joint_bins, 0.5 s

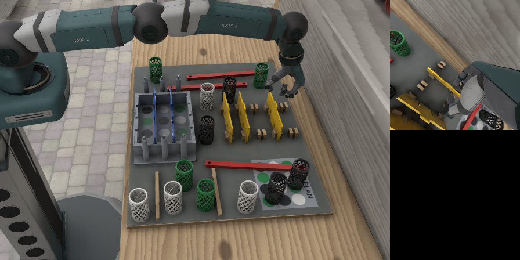R joints 11 75 24 72 -1, 748 -118 136, -46 8 -88, 87 -16 -47, 19, tips 16 19 107, 18 62 108, 6 44 74. Torso joints 719. Base. Camera 281 -867 843, 19 67 -71, 97 -26 2

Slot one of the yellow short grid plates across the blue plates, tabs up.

128 133 119 132 128 40 128 128 128 128 122 128 128 128 128 128 141 128 128
